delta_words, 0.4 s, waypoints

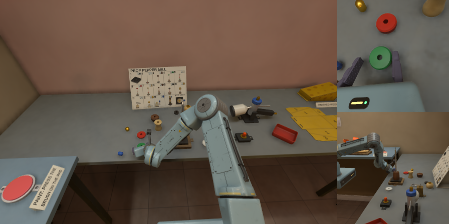R -123 717 537, -31 57 76, 92 -2 39, 72. Camera 739, 0 66 75, 100 0 0

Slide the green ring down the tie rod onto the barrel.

R left 5 down 6 away 3 tipaway 0 close 49
